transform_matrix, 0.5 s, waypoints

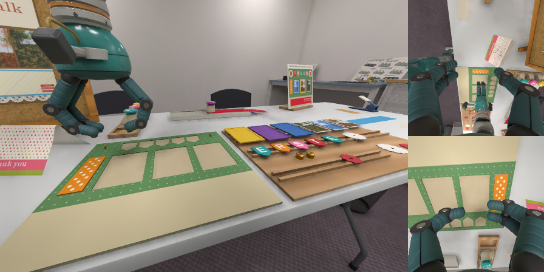R 434 75 840, 0 2 -100, -2 100 2, 35, tips 0 -27 130, 12 26 131, -12 26 131. L 399 295 1044, 1 0 -100, 100 0 1, 67, tips 0 43 146, 12 -41 146, -12 -41 146. Base. Head -14 24. Camera 183 -23 931, 89 -23 -41, -25 -97 0
right matrix: -1.000 -0.024 0.003 0.434 -0.024 1.000 0.018 0.075 -0.003 0.018 -1.000 0.840; gripper: 0.035; thumb: 0.000 -0.027 0.130; index: 0.012 0.026 0.131; middle: -0.012 0.026 0.131
left matrix: 0.002 1.000 0.005 0.399 1.000 -0.002 0.001 0.295 0.001 0.005 -1.000 1.044; gripper: 0.067; thumb: 0.000 0.043 0.146; index: 0.012 -0.041 0.146; middle: -0.012 -0.041 0.146
base: 0.000 0.000 0.000
head: -0.250 0.419

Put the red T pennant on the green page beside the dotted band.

right matrix: -1.000 -0.015 -0.008 0.427 -0.015 1.000 0.010 -0.131 0.008 0.010 -1.000 0.846; gripper: 0.036; thumb: 0.000 -0.026 0.130
left matrix: 0.002 1.000 0.005 0.399 1.000 -0.002 0.002 0.294 0.002 0.005 -1.000 1.045; gripper: 0.068; index: 0.012 -0.042 0.146; middle: -0.012 -0.042 0.146
